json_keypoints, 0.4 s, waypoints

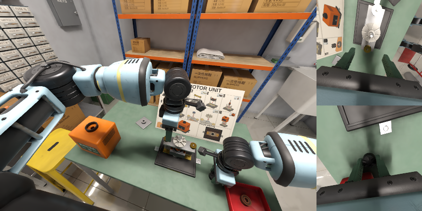R 388 -188 818, 0 -1 -100, 99 -11 0, 33. L 454 20 995, 1 0 -100, -100 10 -1, 72. Base. Head 12 40. Camera 188 17 1343, 75 15 -64, 20 -98 0
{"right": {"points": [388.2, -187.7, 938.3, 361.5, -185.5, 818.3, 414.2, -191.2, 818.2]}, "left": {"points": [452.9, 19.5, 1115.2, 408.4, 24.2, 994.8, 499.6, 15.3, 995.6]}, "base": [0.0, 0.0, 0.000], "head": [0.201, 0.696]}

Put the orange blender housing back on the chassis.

{"right": {"points": [388.0, -187.4, 938.5, 377.6, -186.9, 818.5, 397.9, -189.1, 818.5]}, "left": {"points": [448.2, 164.8, 1122.8, 402.5, 169.7, 1002.9, 493.6, 160.0, 1002.7]}, "base": [-0.2, -0.1, 0.000]}
